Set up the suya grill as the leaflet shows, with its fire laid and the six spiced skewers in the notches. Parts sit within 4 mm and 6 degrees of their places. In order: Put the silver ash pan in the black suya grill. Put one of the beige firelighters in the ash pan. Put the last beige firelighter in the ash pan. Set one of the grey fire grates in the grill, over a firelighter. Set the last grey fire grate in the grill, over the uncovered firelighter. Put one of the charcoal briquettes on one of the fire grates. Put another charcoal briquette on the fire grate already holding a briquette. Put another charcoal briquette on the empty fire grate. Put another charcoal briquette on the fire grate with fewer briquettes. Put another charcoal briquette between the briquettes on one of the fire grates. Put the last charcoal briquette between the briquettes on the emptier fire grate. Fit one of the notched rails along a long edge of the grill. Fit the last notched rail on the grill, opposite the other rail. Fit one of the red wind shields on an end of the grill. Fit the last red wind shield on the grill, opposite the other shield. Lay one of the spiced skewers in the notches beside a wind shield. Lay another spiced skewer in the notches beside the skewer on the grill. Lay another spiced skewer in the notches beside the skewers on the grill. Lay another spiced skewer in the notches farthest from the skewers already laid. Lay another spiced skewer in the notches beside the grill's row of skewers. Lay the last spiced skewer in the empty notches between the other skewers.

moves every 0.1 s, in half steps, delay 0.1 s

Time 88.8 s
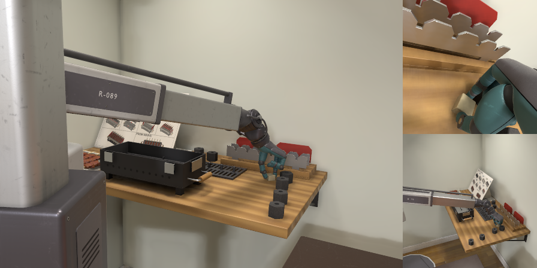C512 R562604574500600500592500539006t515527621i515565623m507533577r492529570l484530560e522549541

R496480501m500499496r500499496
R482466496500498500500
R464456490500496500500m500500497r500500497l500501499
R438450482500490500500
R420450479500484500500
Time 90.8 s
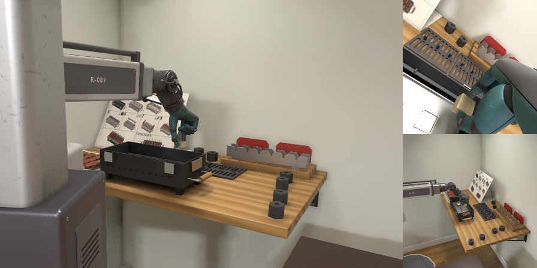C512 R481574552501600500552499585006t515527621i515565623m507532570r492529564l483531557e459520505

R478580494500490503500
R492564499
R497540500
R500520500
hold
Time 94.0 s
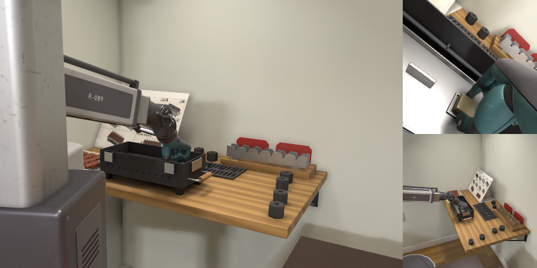C512 R477595552501600502547498588010t515525621i515567623m507532570r492529564l483531556e456540503

Rt500494500i500508500m500500503r499501506l500500506
Rt500496501i500506500m499502511l500500505
Rm500501508r500500506l500501509
Rt500501501m500501508r500502507l500500504
Rt500501500m500501506r500502506
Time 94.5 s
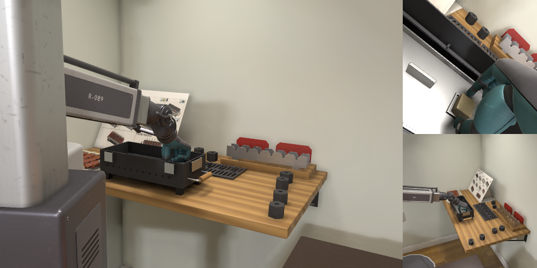C512 R477595552501600502547498588019t515520622i515574623m507533579r492529572l482531564e456540503

Rr499501503l500501502
Rr499501502l500502506
Rm500501502
Rm500501502
Rm500501502
R501500502m500501502l500500501
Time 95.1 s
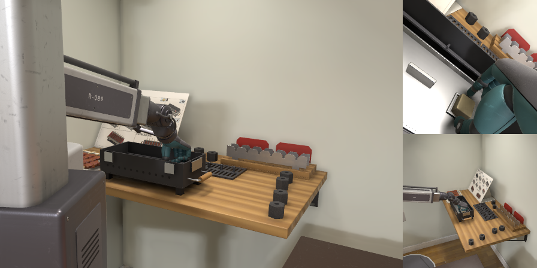C512 R477595552501600502547498588019t515521622i515574623m507535585r491532578l482532570e456540503

R500492503m499501501
R502474503
R505454506m500501500
R520446520
R541450539
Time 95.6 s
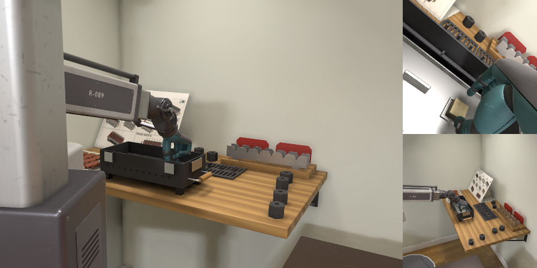C512 R478589553501600502547498588019t515521622i515574623m506536587r491532578l482532570e457534504

R556464555500498500500
R564478562
R569488568
R572498573i497521503
R567504567499500498500i499506500
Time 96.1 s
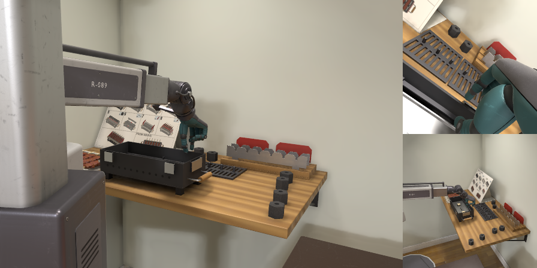C512 R492580567501600501546499589017t515521622i516570623m506536587r491532578l482532570e471527518

R560506557i500501500
R552510551t496517498i500499500
R540510542t492531496
R519510521t498510498
R507504505t499500500
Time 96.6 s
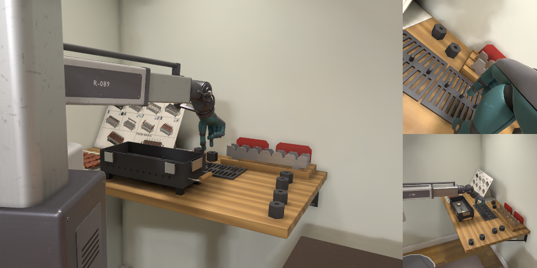C512 R507580581501600500546500589020t515521622i515575623m507536587r491532578l482532570e484528533

Rt500497501
hold
hold
Rt500498500i500501500
Rt500492501i500509500
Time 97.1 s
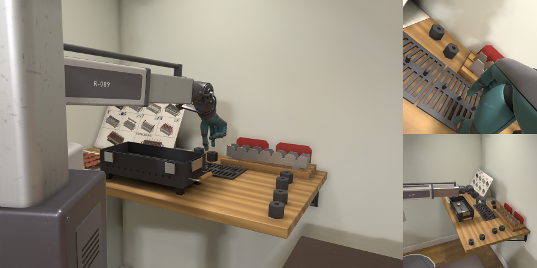C512 R507581581501600501546499589019t515521622i515575623m507536587r491532578l482532570e485528533

Rt500482502i500519498
Rt500475500i500524496
Rt500477499i500519496
hold
hold
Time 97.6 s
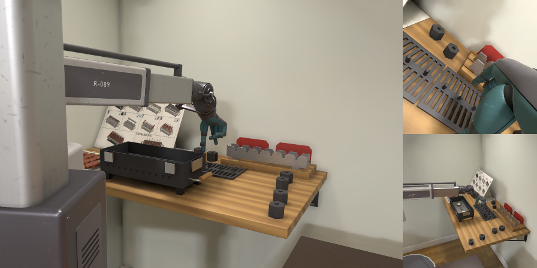C512 R507581581501600501546499589060t515493623i515601619m507536587r491532578l482532570e485528533

hold
hold
R504504505t500504500i500497501
R506504508t500507500i500494502
R510506510t500510500i500491503
R513506513t500510499i500490502
